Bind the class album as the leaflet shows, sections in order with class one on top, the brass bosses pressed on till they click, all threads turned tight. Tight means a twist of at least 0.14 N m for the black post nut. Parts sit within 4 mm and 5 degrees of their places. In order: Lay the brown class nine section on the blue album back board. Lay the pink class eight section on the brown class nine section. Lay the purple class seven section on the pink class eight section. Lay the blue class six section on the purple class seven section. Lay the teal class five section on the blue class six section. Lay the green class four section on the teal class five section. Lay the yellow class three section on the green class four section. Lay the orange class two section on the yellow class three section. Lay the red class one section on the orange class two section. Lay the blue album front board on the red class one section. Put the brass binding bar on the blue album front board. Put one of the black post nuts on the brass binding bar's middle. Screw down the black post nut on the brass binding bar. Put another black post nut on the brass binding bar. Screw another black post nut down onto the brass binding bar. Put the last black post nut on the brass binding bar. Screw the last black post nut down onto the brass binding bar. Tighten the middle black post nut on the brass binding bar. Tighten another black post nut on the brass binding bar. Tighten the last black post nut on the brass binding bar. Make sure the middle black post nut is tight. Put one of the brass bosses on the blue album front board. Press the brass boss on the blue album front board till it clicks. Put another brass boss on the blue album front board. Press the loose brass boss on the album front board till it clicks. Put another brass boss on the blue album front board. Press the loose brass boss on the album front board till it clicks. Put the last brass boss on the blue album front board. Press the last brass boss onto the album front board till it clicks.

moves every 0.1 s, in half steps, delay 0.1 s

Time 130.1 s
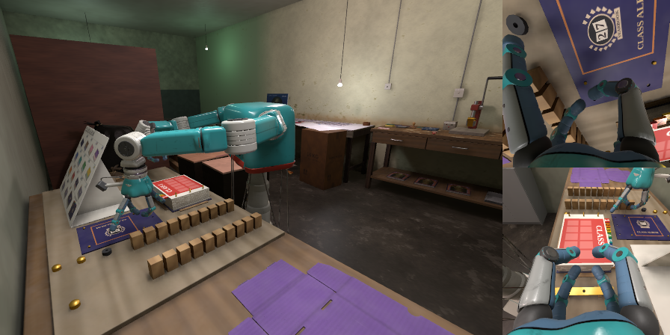C518 R401559502557543430425562477029t500479623i520500623m500521623r479500623e395541608 L415584413498600500408498540014t500514611i594500611m500487610r408500612e489525420

Lm500499500r497500497
hold
L502502501t500499500m500501500r494500495
L501512503
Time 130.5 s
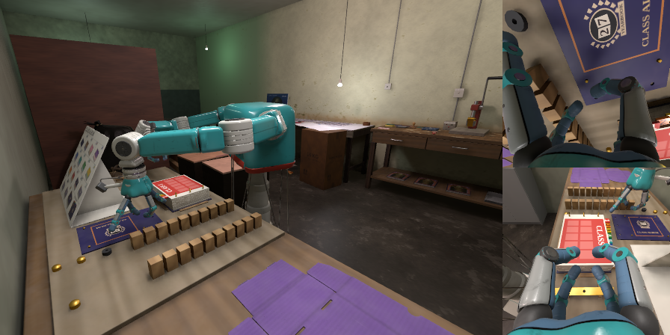C518 R401559502557543430425562477029t500479623i520500623m500521623r479500623e395541608 L416584413501600500408501540019t500516611i596500609m500484611r408500612e487525420

L501524503r497500497
L500532500r498500498
L502534501500498500500
L502530501r498500498
